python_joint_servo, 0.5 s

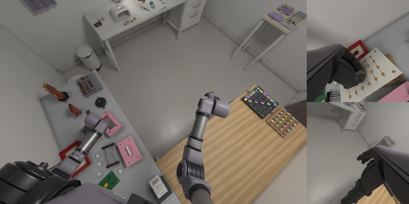R joints 20 -12 81 -12 -64 2, 597 -184 315, 0 0 -100, 100 0 0, 96, tips 15 -12 123, 26 105 124, 5 106 125, -16 106 122, -40 102 103. L joints -23 20 91 -1 -98 155, 153 485 159, 5 6 -100, 87 -50 2, 9, tips 16 -34 124, 21 -59 125, 5 -58 125, -12 -43 56, -28 -40 51. Torso joints 745. Base. Camera 212 21 1052, 34 14 -93, 38 -93 0
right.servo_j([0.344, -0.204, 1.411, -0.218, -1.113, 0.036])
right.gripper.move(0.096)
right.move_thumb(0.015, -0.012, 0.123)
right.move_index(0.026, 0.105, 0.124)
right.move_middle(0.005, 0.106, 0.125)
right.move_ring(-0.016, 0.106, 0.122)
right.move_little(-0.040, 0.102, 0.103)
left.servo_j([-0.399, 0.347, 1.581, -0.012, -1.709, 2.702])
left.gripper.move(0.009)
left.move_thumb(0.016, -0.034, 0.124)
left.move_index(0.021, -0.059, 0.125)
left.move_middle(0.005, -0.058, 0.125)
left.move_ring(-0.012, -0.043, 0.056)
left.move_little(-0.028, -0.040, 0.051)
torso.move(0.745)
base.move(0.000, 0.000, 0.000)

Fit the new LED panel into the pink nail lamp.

left.servo_j([-0.437, 0.276, 1.587, -0.264, -1.562, 2.398])
left.gripper.move(0.000)
left.move_thumb(0.017, -0.048, 0.119)
left.move_index(0.021, -0.052, 0.123)
left.move_middle(0.005, -0.051, 0.122)
